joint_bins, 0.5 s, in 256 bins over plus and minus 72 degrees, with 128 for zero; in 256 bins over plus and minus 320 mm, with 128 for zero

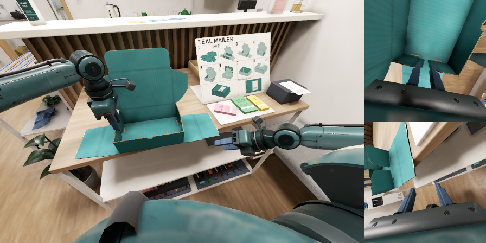R joints 65 96 -99 131 87 -16 41, 356 -272 803, 52 54 -66, -8 -74 -67, 50. L joints 93 26 -90 86 91 -91 -35, 507 93 896, 2 0 -100, -99 10 -2, 23. Torso joints 305. Base. Head -18 44. Camera 105 -26 1237, 69 -22 -69, -31 -95 0

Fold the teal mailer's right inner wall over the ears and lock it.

130 119 134 114 154 124 108 116 128 128 128 128 128 128 128 63 128 128 128 128 128 128
